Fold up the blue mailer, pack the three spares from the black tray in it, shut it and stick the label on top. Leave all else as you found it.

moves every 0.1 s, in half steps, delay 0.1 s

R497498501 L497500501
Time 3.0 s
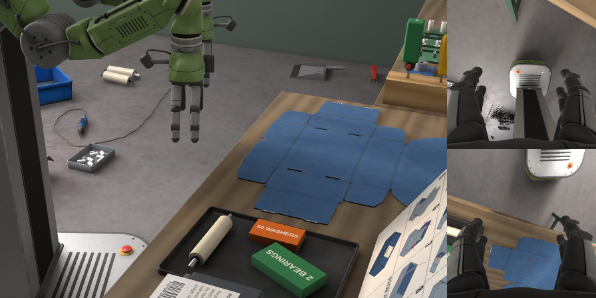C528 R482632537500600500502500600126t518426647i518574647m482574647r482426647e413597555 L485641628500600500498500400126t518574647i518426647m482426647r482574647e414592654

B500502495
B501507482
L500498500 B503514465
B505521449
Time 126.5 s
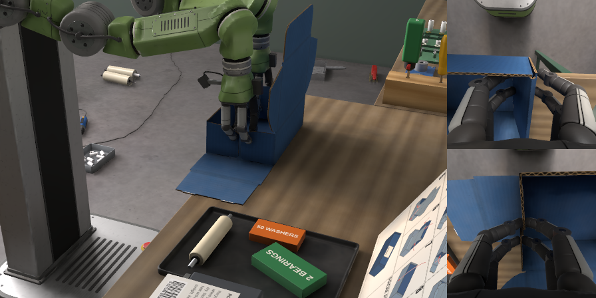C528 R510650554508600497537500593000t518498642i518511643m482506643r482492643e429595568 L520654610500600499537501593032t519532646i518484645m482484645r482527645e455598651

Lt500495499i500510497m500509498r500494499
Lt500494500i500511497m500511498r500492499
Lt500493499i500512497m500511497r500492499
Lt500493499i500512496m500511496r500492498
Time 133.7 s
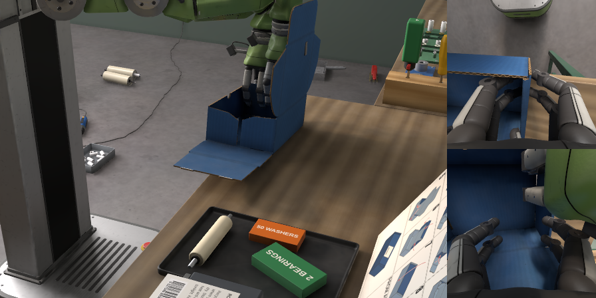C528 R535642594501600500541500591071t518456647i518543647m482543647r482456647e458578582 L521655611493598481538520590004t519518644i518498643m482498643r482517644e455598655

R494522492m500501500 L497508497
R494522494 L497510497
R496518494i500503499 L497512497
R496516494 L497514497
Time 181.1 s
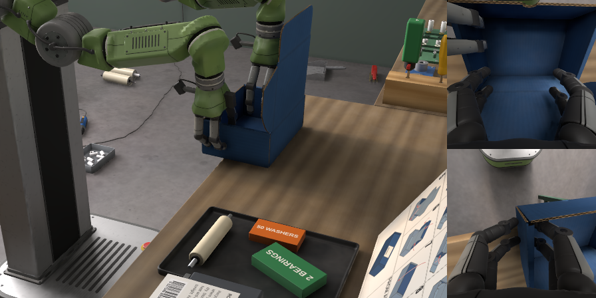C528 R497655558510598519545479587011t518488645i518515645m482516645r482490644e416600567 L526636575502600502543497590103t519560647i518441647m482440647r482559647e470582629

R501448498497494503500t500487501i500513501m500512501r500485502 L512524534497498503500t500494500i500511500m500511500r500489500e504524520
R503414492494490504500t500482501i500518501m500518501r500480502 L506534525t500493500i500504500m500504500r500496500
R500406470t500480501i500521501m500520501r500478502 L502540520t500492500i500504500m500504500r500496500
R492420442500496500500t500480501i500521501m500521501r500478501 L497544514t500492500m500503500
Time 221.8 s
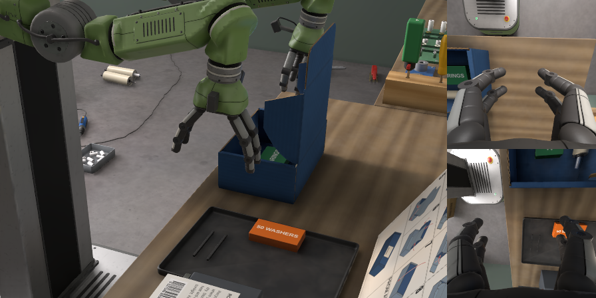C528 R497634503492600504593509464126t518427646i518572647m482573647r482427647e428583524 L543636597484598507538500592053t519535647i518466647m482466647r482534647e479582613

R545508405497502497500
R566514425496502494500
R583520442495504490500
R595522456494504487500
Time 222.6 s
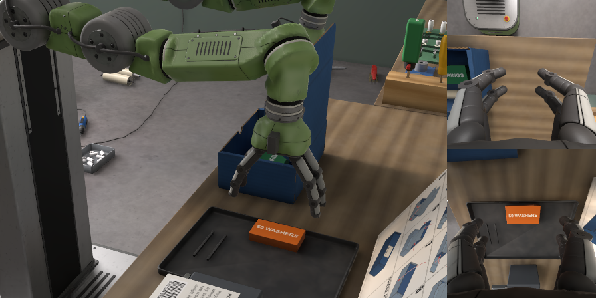C528 R524641479499600500592501460126t518428646i518572647m482573647r482427647e453582510 L544636597484598507538500592053t519535647i518466647m482466647r482534647e479582613

R497496501
hold
hold
hold
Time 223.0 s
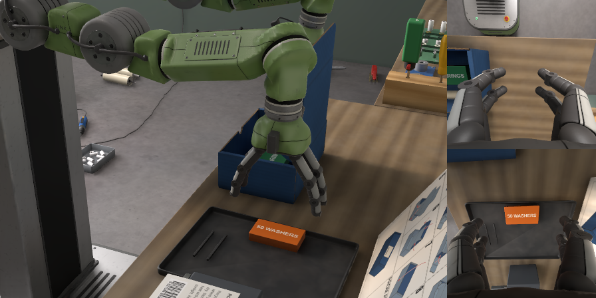C528 R523640479500600500591500460126t518428646i518572647m482573647r482427647e453582510 L543636597484598507538500592053t519535647i518466647m482466647r482534647e479582613

R499500502
R499500502
hold
hold
hold
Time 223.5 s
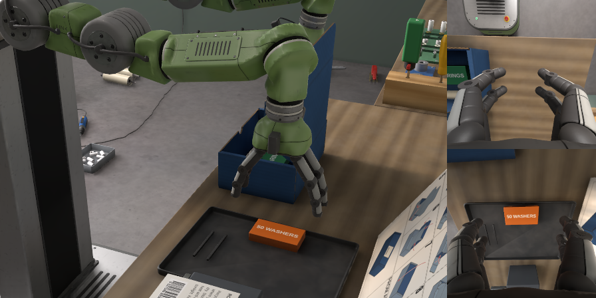C528 R524641479500600500592500460126t518428646i518572647m482573647r482427647e453583510 L543636597484598507538500592053t519535647i518466647m482466647r482534647e479582613

R498526499t500506501i500496500m500496500r500504500
R497552497
R496568499t500506500m500496499
R498564499t500503500i500497499m500497499r500503499
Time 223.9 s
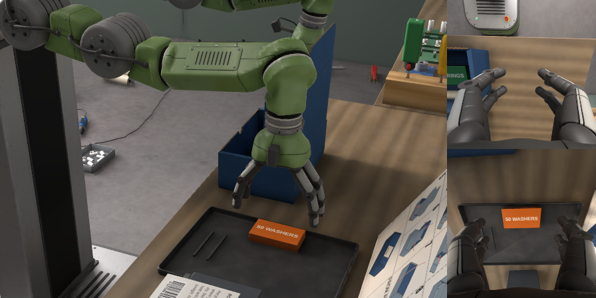C528 R524648479500600500591500460120t518433647i518569647m482569647r482431647e453585510 L543636597484598507538500592053t519535647i518466647m482466647r482534647e479582613

R497554501i500497500m500496500r500503500
R497542501t500502500i500496500m500495500r500504500
R497526501t500502500i500496500m500495500r500504500
R497516501t500503500i500496500m500495500r500504500
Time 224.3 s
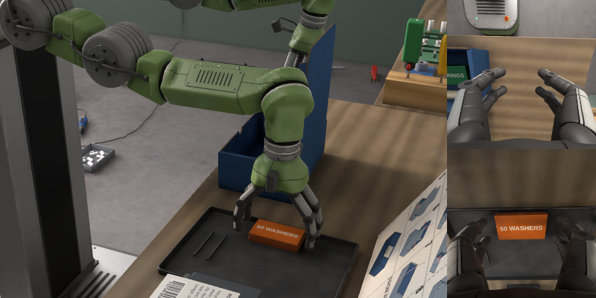C528 R524659479500600500592500460113t518436647i518565647m482564647r482435647e453589510 L543636597484598507538500592053t519535647i518466647m482466647r482534647e479582613

Ri500496500m500495500r500504500
R497502501t500502500i500496500m500495500r500504500
Rt500502500i500496500m500495500r500504500
Rt500503500i500496500m500495500r500504500
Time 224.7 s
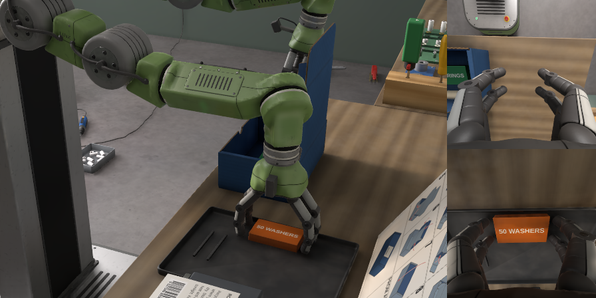C528 R524660479500600500592500460105t518439647i518560647m482558647r482440647e453589510 L543636597484598507538500592053t519535647i518466647m482466647r482534647e479582613

Rt500503500i500496500m500495500r500504500
Rt500503500i500496500m500495500r500504500
Rt500503500i500496500m500495500r500504500
Rt500504500i500496500m500495500r500504500
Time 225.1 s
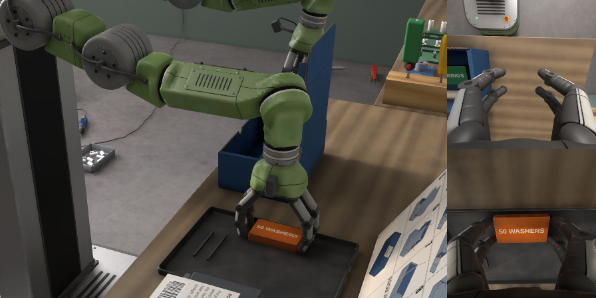C528 R524660479500600500592500460097t518442647i518555647m482553647r482444647e453590510 L543636597484598507538500592053t519535647i518466647m482466647r482534647e479582613

Rt500504500i500496500m500495500r500504500
Rt500504500i500496500m500499500r500504500
Rt500504500i500496500m500501500r500499500
Rt500504500i500496500
Rt500501500i500497500m500495500r500504500
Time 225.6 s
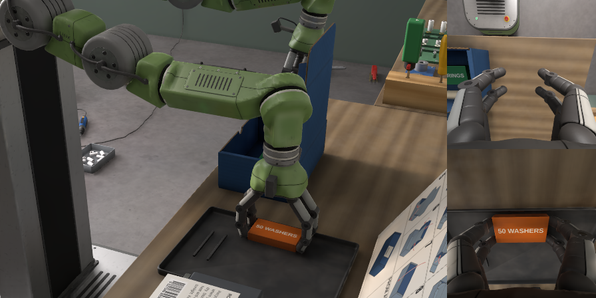C528 R524660479500600500592500460088t518448647i518551647m482551646r482446647e453590510 L543636597484598507538500592053t519535647i518466647m482466647r482534647e479582613

R498496499t500505500i500490500m500489500r500511500
R498486499t500510500i500484500m500483500r500517500
R498472499t500511500i500483500m500483500r500517500
R499448502
R497428501
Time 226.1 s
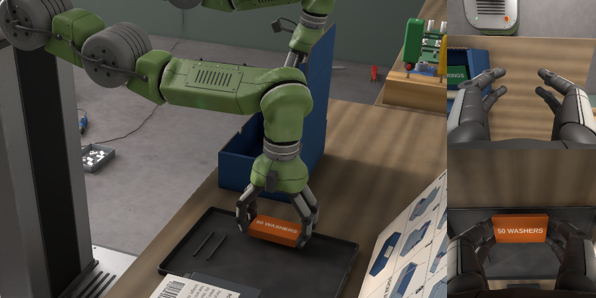C528 R524657479500600500592500460085t518448647i518549647m482548647r482448647e453589510 L543636597484598507538500592053t519535647i518466647m482466647r482534647e479582613

R497412501i500485499
R497412501m500485499
R497440501
hold
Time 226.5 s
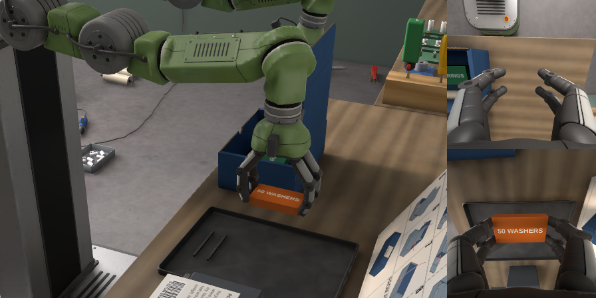C528 R524640479501600499592499460085t518448647i518549647m482548647r482448647e452583510 L543636597484598507538500592053t519535647i518466647m482466647r482534647e479582613

hold
hold
R488496504502478501500
R476492509501454503500
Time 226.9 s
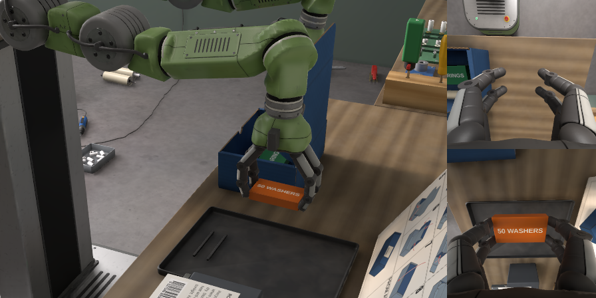C528 R523639479500600500592500461085t518448647i518548647m482548647r482448647e453581510 L543636597484598507538500592053t519535647i518466647m482466647r482534647e479582613

R471492511501444503500
R471492511501444503500
R471492509503446503500e485514506
R471492509503444503500e485516506 Le503500499
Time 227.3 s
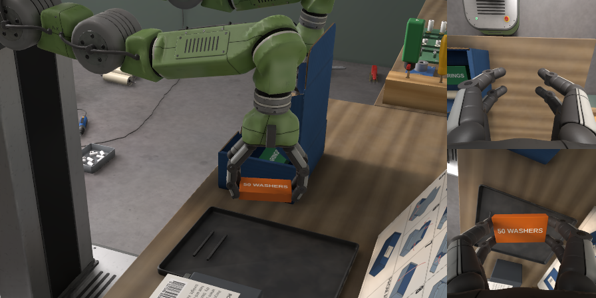C528 R518638481498600500600502499085t518448647i518548647m482548647r482448647e449583512 L543636597484598507538500592053t519535647i518466647m482466647r482534647e479582613

R471494511503444503500
R471494511503446503500
R471492511503446503500
R473492512504446501500
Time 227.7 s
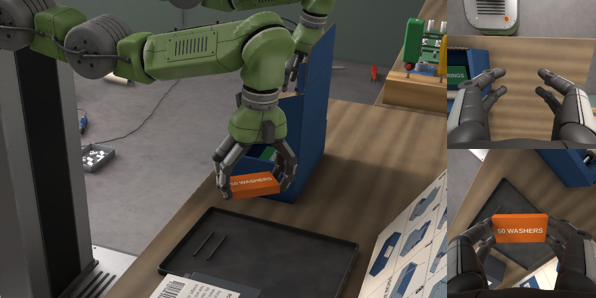C528 R512637483496600501592503538085t518448647i518548647m482548647r482448647e445586513 L543636597484598507538500592053t519535647i518466647m482466647r482534647e479582613

R472494514504444501500
R471492516504444501500
R472492520505446504500
R473492525505446504500
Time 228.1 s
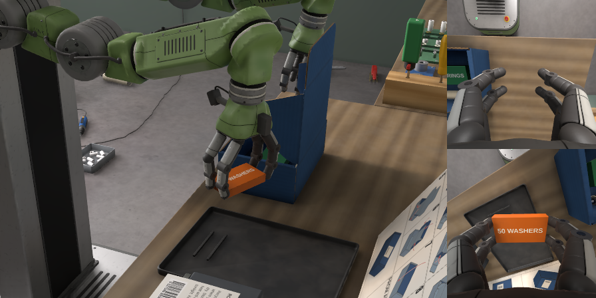C528 R506635486495600502570502572085t518448647i518548647m482548647r482448647e441588515 L543636597484598507538500592053t519535647i518466647m482466647r482534647e479582613

R476494538506446502500e479498518
R479494556506450502500e477490524 Le503500499
R492496580504466501500
R506498599502484501500
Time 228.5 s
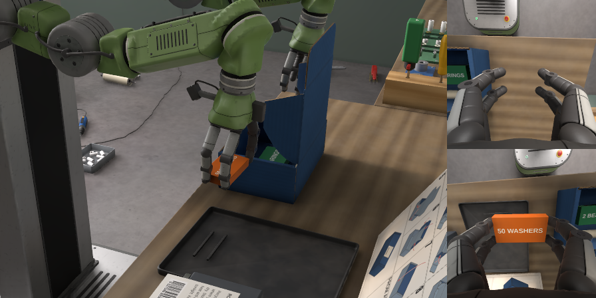C528 R502634495492600503539500592085t518448647i518548647m482548647r482448647e436587519 L543636597484598507538500592053t519535647i518466647m482466647r482534647e479581612

R518498608
R527498608
R532498606
R536498605
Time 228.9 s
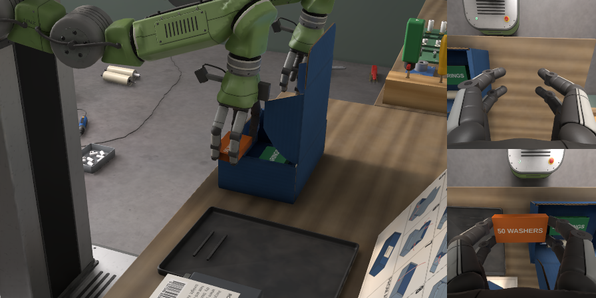C528 R506634517492600502536501593085t518448647i518548647m482548647r482448647e435586525 L543636597484598507538500592053t519535647i518466647m482466647r482534647e479582612

R539498604
R542498599501500498500
R555496586499500491500
R564502572496500486500
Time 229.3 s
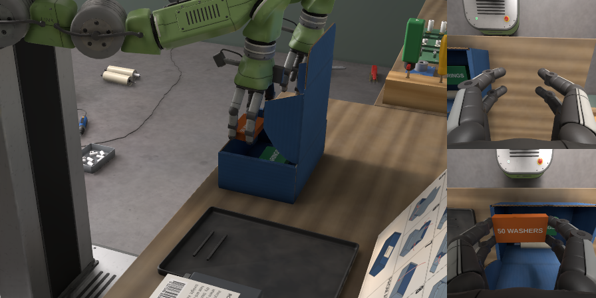C528 R515634538492600502536501593085t518448647i518548647m482548647r482448647e442583531 L543636597484598507538500592053t519535647i518466647m482466647r482534647e479582612

R553536543496500486500
R533574515
R513584498
R504570495501500496500
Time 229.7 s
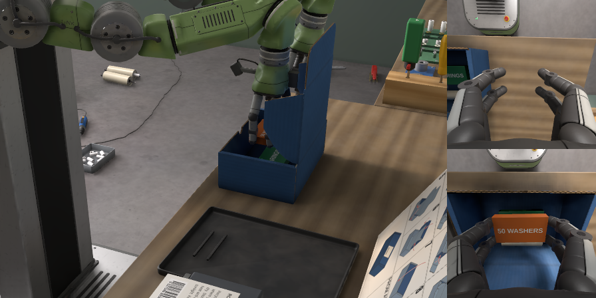C528 R525644546498600500535501594085t518448647i518548647m482548647r482448647e449586536 L543636597484598507538500592053t519535647i518466647m482466647r482534647e479582612

R499548496
R497530497
R498514499
R498508499
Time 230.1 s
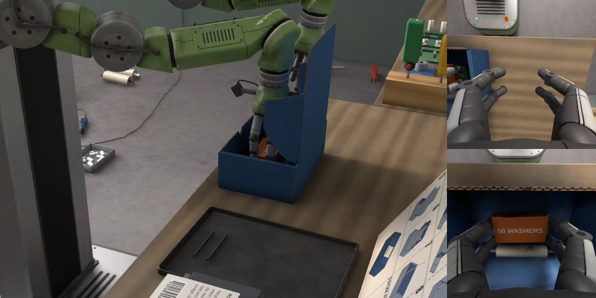C528 R525654546499600500535500594085t518448647i518548647m482548647r482448647e449591536 L543636597484598507538500592053t519535647i518466647m482466647r482534647e479582613

hold
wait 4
R496498499
hold
R496498499
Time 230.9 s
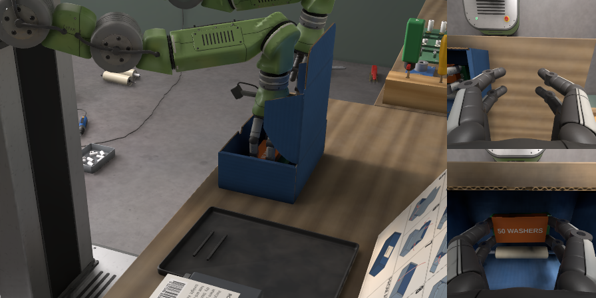C528 R525654546500600500535500594085t518448647i518548647m482548647r482448647e448592536 L543636597484598507538500592053t519535647i518466647m482466647r482534647e479582613

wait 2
Rt500506500i500493500m500493500r500509500
Rt500501500i500500501m500500501r500500501
Rt500499500i500501500m500501500r500499500
Rt500498500i500501500m500501500r500498500
Rt500498500i500501500m500501500r500498500
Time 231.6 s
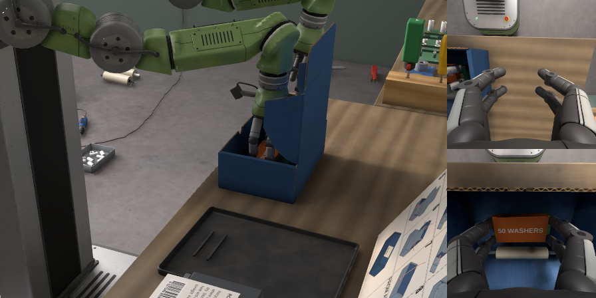C528 R525654546500600500535500594088t518447647i518551647m482550647r482446647e448592536 L543636597484598507538500592053t519535647i518466647m482466647r482534647e479582613

Rt500497500i500502500m500502500r500497500
Rt500495500i500507500m500507500r500494500
Rt500496500r500496500
Rt500498500r500499500
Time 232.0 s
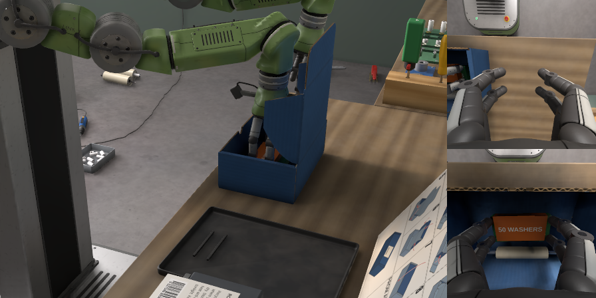C528 R525654546500600500535500594097t518442647i518555647m482554647r482442647e448592535 L543636597484598507538500592053t519535647i518466647m482466647r482534647e479582613

hold
Rt500501500
hold
R498498499
hold
R498476499
R496440499
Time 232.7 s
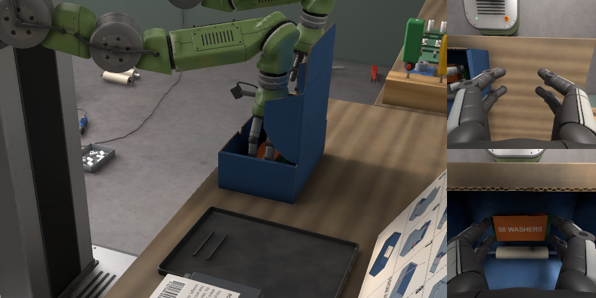C528 R525654546500600500535500594100t518442647i518558647m482557647r482442647e448591535 L543636597484598507538500592053t519535647i518466647m482466647r482534647e479582613

R496410501e502476501
R494404500
R496424501
R497460501
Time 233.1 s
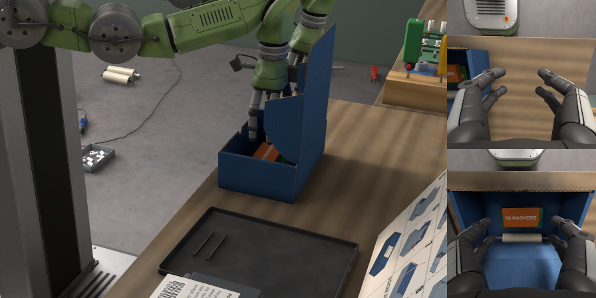C528 R524637546500600500535500594100t518442647i518558647m482557647r482442647e448587536 L543636597484598507538500592053t519535647i518466647m482466647r482534647e479582613

hold
R498498499
hold
R479498487501500503500t500494500i500506500m500507500r500494500 L518508496492500497500t500505500i500494500m500494500r500506500
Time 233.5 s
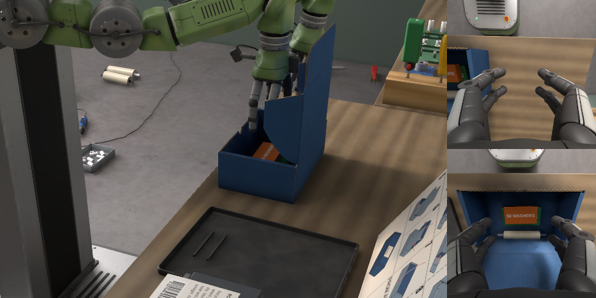C528 R524634546500600500535500594100t518442647i518558647m482557647r482442647e449584536 L543636597484598507538500592053t519535647i518466647m482466647r482534647e479582612

R445498464504500512500t500488500i500512500m500512500r500489500 L556526490480498497500t500511500i500489500m500489500r500511500
R428498438506500515500t500487501i500515500m500515500r500485500 L587540485470494496500t500516500i500484500m500484500r500516500
R436498415t500489500 L599544483468494495500t500517500i500482500m500482500r500518500
R449496400501500504500 L599546481467494493500t500518500i500481500m500481500r500519500
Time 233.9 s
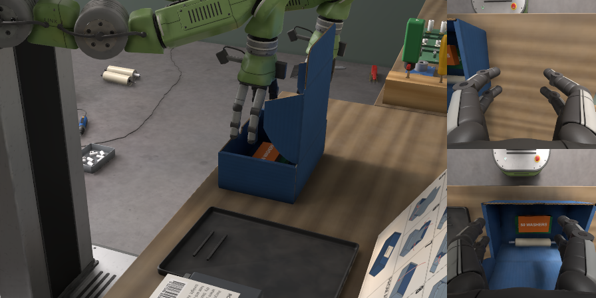C528 R514634537494600503535500594126t518430647i518572647m482571647r482428647e443584532 L556642595485598492536513592078t519548647i518454647m482454647r482546647e488583613

R453494395i500501500 L599546481467494493500t500518500i500481500m500481500r500519500
R458488395 L577536486472494495500t500515500i500482499m500482499r500519499
R462482394 L539516492t500513499i500487499m500487499
R468472396 L507502498
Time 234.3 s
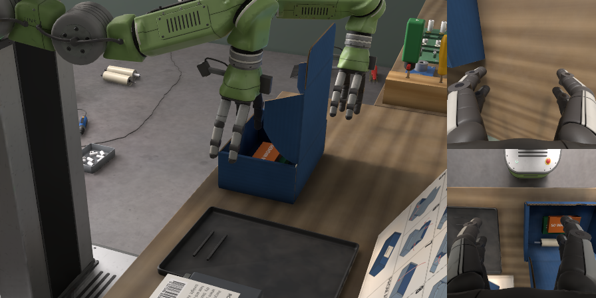C528 R506632516493600503535500594126t519425647i518574647m482574647r482426647e435584526 L574651591487595471533531589123t519569647i518430647m482430647r482570647e505582616

R472462395 Lt500503500r500502500
R485452400497506501500
R505446405498516499500 L498498499501500498500
R528444419496530499500
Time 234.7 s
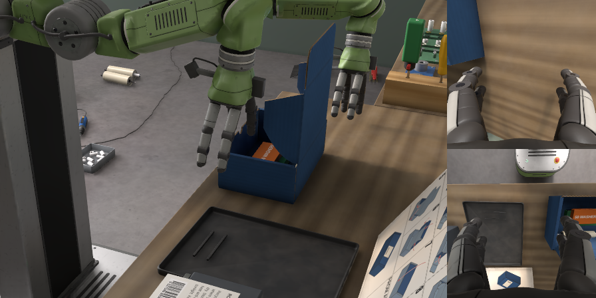C528 R502624495492600503538500592126t519426647i518574647m482574647r482426647e436580520 L574651591489595471534531589126t519574647i518426646m482426646r482574646e505582616

R547446438493544496500 L500500500
R557450456491554495500e556468471
R562456468494556494500
R563458475494556494500
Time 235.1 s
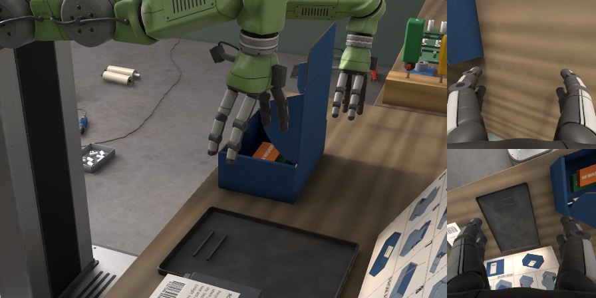C528 R512614482495600502566502576126t519426647i518574647m482574647r482426647e445571513 L575651591489595471534531589126t519574647i518426646m482426646r482574646e505583616

R566460480494556492500
R570462488497556490500
R572464493497554490500
R572464499497554490500
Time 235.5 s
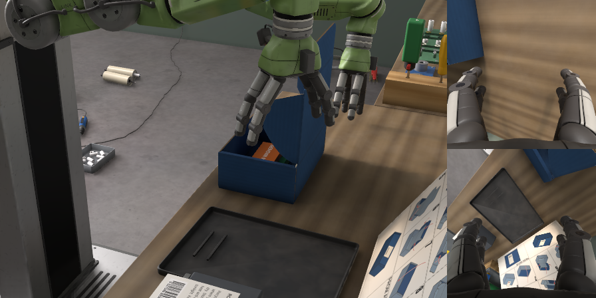C528 R527606478500600500590500544126t519426647i518574647m482574647r482426647e456563509 L575651591489595471534531589126t519574647i518426646m482426646r482574646e505583616

R572466505498556489500e551472494
R574466512498556489500e551480498 Le504500499
R573468516500556487500e551476500
R573466527500554487500e551476507 Le504494499
